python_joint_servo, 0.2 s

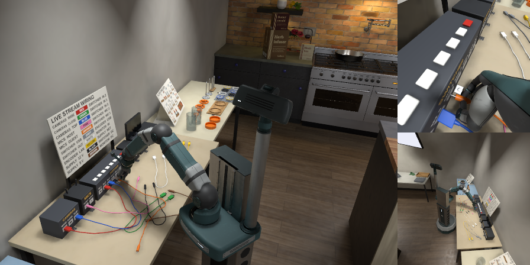R joints 79 48 88 24 81, 222 -619 884, 62 -6 -78, -71 -47 -52, 0, tips 16 35 105, 19 55 107, 6 46 62. Torso joints 647. Base. Camera 752 862 2043, -53 -70 -48, -81 58 3
arm.servo_j([1.370, 0.837, 1.534, 0.422, 1.413])
arm.gripper.move(0.000)
arm.move_thumb(0.016, 0.035, 0.105)
arm.move_index(0.019, 0.055, 0.107)
arm.move_middle(0.006, 0.046, 0.062)
torso.move(0.647)
base.move(0.000, 0.000, 0.000)

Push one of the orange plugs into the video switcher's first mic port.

arm.servo_j([1.375, 0.847, 1.496, 0.513, 1.418])
arm.move_thumb(0.020, 0.048, 0.099)
arm.move_index(0.022, 0.041, 0.098)
